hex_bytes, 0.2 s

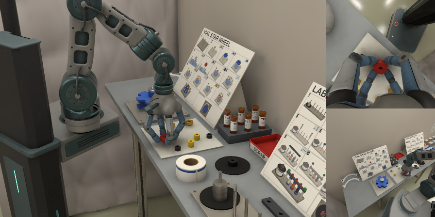R -14 654 1268, 0 100 0, -27 0 96, 35, tips 0 -27 156, 27 0 157, 0 27 157, -27 0 157. Base. Camera 687, -1 40 92, 100 4 0

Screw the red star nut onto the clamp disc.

7D69387378017FB655DF0800800800800800800800800800800800800800800800
